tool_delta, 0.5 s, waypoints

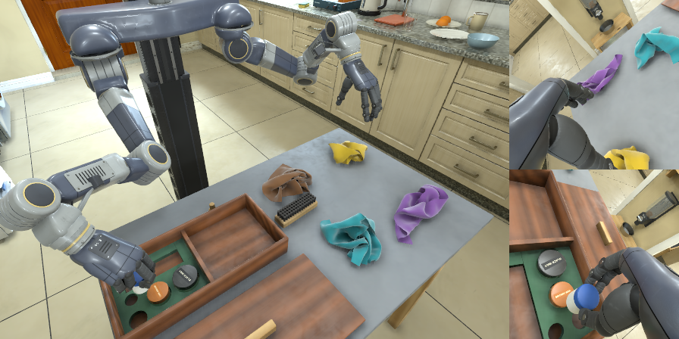R -254 531 297, 0 100 0, 97 0 -24, 27, tips 15 24 124, 24 67 126, 6 65 125, -10 43 56, -22 42 51. L 286 425 772, 0 100 0, -53 0 85, 96, tips 15 12 123, 21 -106 124, 4 -106 125, -13 -107 122, -28 -104 102. Base. Camera 654, -2 65 76, 100 3 0

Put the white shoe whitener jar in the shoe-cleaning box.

R456497521499499498485t501512497i498492498m500497499r500500500l500500500 L500500500 B500500500
